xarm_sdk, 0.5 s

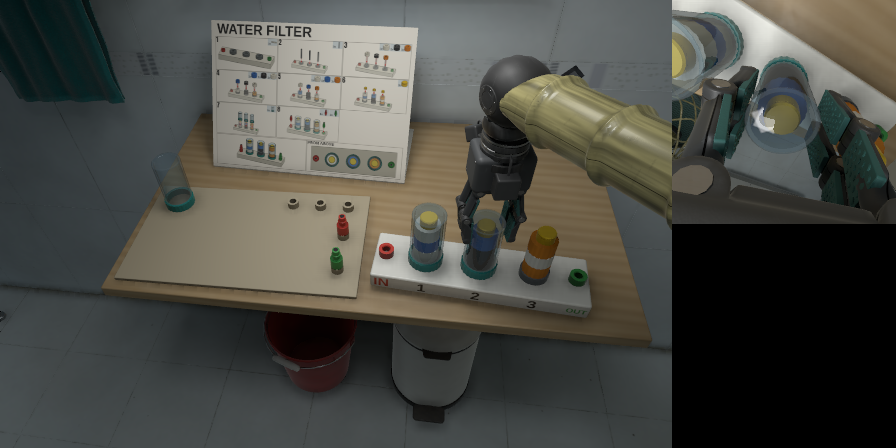R 751 -304 134, -1 0 -100, 37 -93 -1, 53. Base. Camera 159 -322 722, 63 29 -72, 36 -93 -6
arm.set_servo_cartesian([751.4, -303.6, 134.3, -179.6, 0.4, 21.9])
arm.set_gripper_position(402)
base.move(0.0, 0.0, 0.0)

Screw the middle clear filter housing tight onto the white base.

arm.set_servo_cartesian([750.4, -305.8, 132.8, -180.7, -0.4, -38.5])
arm.set_gripper_position(359)
